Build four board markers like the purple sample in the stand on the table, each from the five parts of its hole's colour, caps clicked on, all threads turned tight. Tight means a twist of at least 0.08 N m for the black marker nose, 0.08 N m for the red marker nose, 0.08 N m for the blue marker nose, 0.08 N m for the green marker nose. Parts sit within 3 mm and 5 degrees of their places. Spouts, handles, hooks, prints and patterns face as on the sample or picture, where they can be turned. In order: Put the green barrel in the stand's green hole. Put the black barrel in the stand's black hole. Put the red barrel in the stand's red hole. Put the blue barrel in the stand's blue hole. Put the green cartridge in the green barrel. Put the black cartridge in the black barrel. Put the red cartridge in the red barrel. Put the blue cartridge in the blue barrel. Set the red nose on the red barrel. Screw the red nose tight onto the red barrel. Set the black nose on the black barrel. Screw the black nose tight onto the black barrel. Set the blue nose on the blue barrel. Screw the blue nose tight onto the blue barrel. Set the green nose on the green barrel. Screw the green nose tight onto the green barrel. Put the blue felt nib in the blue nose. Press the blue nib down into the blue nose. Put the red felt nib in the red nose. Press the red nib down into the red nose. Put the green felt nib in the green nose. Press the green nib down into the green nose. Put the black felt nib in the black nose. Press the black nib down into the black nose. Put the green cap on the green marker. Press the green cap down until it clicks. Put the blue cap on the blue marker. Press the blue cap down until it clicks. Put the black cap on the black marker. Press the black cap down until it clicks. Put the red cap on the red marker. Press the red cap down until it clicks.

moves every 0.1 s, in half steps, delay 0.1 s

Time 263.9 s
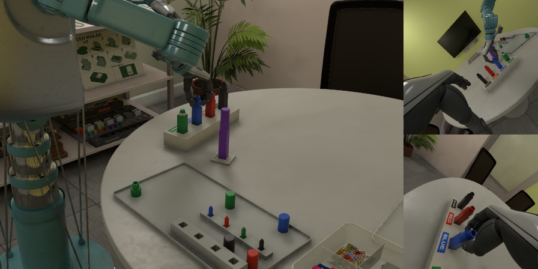C527 R496656620500600501590500543019t510529624i522564625m504563625e490587540 L470628701519597482428526564096t515512623i521394624m504394625e379590704

R499500502499524502500t510515496i498491497
R500500500500500500500
Rt512515496
hold
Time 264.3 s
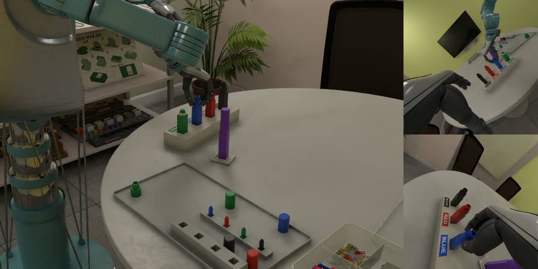C527 R496656620500600501594500535020t513529624i522563625m503563625e489587542 L470628701519597482428526564096t515512623i521394624m504394625e379590704

hold
hold
hold
Rt506516495i499491497m501493498e494514494
R500500500e484534488
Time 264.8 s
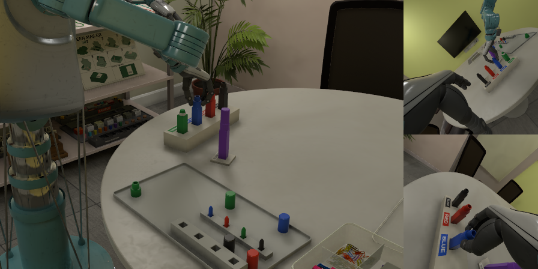C527 R496656620500600501594500535020t515529624i522563625m503563625e489588541 L470628701519597482428526564096t515512623i521394624m504394625e379591704

Re477550484
Re472554485
Re469556486
Re464554490
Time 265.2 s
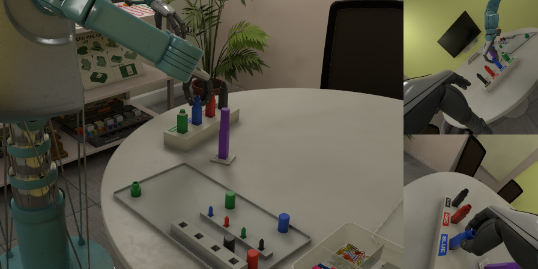C527 R496656620500600501594500535020t515529624i522563625m504563626e483599538 L470628701519597482428526564096t515512623i521394624m504394625e379591704

Re462556493
Re458556496
Re454556498
Re450554502
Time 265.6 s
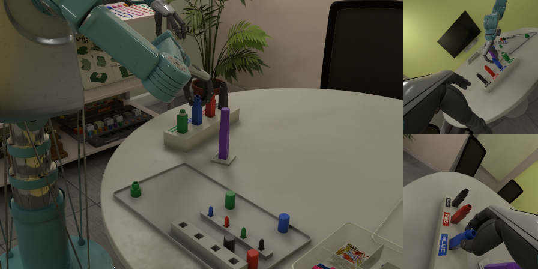C527 R496656620500600501594500535019t515529624i522563625m504563626e475611537 L470628701519597482428526564096t515512623i521394624m504394625e379591704

Re446554507
Re443554512
Re438552516
Re438548521
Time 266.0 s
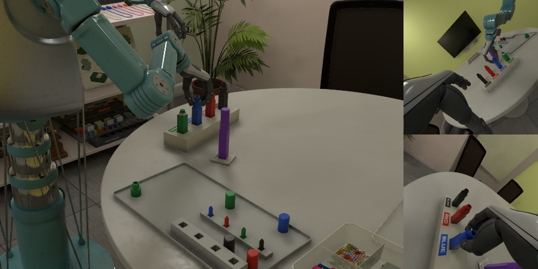C527 R496656620500600501594500535019t515529624i522563625m504563626e463622539 L470628701519597482428526564096t515512623i521394624m504394625e379591704

hold
Re484512507
hold
hold
